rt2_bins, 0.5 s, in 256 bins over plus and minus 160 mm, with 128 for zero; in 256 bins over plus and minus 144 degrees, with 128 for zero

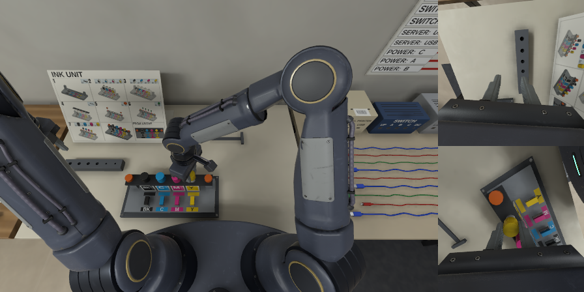R 328 96 923, 0 -1 -100, -91 42 0, 28. L 379 526 972, 0 0 -100, 98 -18 0, 38. Base. Head 0 57. Camera 43 2 1545, 54 0 -84, 0 -100 0

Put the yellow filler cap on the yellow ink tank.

0 128 128 121 128 128 128 255 128 128 128 128 128 128 167 128 128 128 128 128
